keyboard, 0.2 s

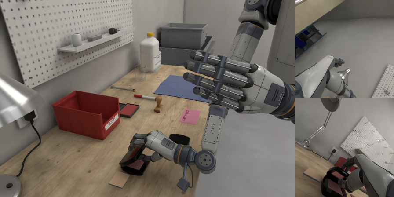R -46 470 537, -71 60 37, -54 -80 26, 29, tips 15 25 124, 24 69 125, 6 68 125, -10 41 64, -22 40 56. L 95 117 356, -85 -13 51, 42 42 80, 96, tips 15 12 123, 21 -106 124, 4 -106 125, -13 -107 122, -28 -104 102. Camera 528, -1 45 89, 100 2 0

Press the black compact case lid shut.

R> index 0 -1 0 ring 0 0 2 little 1 0 2
